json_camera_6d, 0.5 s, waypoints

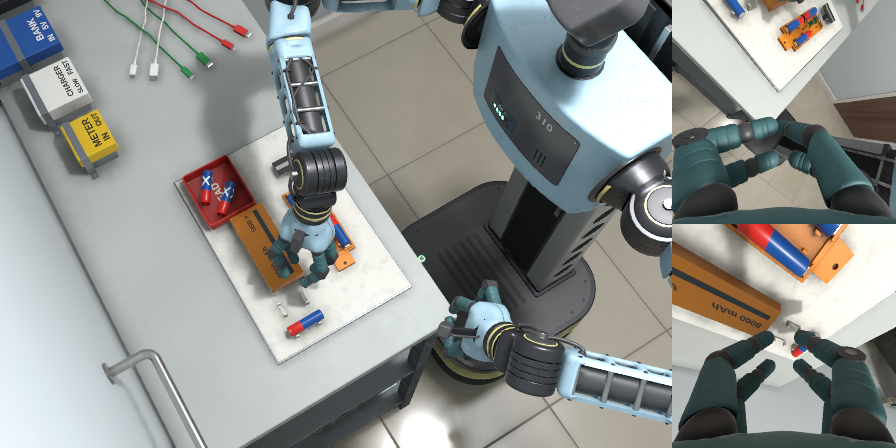R -60 75 1336, -16 69 70, 91 38 -17, 20, tips 18 -18 131, 19 18 131, -19 18 131, -19 -18 131. L 188 135 1249, -33 -22 92, 22 -96 -15, 0, tips 1 -1 132, 19 -13 106, -19 -12 106, -19 12 105. Base. Camera 1340, -1 -39 -92
{"right": {"position": [-0.060, 0.075, 1.336], "rotation": [0.388, -0.612, 0.689, 0.907, 0.384, -0.171], "gripper": 0.020, "thumb": [0.018, -0.018, 0.131], "index": [0.019, 0.018, 0.131], "middle": [-0.019, 0.018, 0.131], "ring": [-0.019, -0.018, 0.131]}, "left": {"position": [0.188, 0.135, 1.249], "rotation": [-0.919, -0.154, -0.363, 0.221, -0.963, -0.152], "gripper": 0.000, "thumb": [0.001, -0.001, 0.132], "index": [0.019, -0.013, 0.106], "middle": [-0.019, -0.012, 0.106], "ring": [-0.019, 0.012, 0.105]}, "base": [0.000, 0.000, 0.000]}

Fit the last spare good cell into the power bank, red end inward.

{"right": {"position": [-0.058, 0.147, 1.316], "rotation": [0.778, -0.293, 0.556, 0.534, 0.775, -0.339], "gripper": 0.020, "thumb": [0.018, -0.018, 0.131], "index": [0.019, 0.019, 0.131], "middle": [-0.019, 0.018, 0.131], "ring": [-0.019, -0.018, 0.131]}, "left": {"position": [0.188, 0.135, 1.248], "rotation": [-0.919, -0.154, -0.364, 0.222, -0.963, -0.153], "gripper": 0.000, "thumb": [0.001, -0.001, 0.132], "index": [0.019, -0.013, 0.106], "middle": [-0.019, -0.012, 0.105], "ring": [-0.019, 0.013, 0.106]}, "base": [0.000, 0.000, 0.000]}
